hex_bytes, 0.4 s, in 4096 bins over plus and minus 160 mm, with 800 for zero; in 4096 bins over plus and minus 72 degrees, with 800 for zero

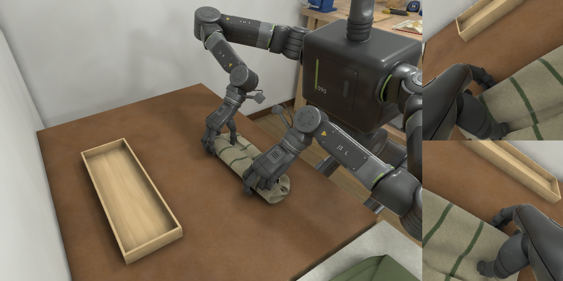R 21 603 764, 6 99 -12, -86 0 -50, 62, tips 15 10 125, 24 84 125, 6 90 125, -10 40 66, -22 39 60. L 121 603 595, -8 99 12, 86 1 50, 66, tips 15 -6 125, 24 -84 125, 6 -90 125, -10 -40 66, -22 -39 60. Base. Camera 619, -2 60 80, 100 3 0

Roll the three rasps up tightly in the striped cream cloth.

8008008008008008008FB8028227FE8007B98008027D97FD8008008008008008008008008008008008008ED8017CA80080084C8008028277FD800800800800800800800800800
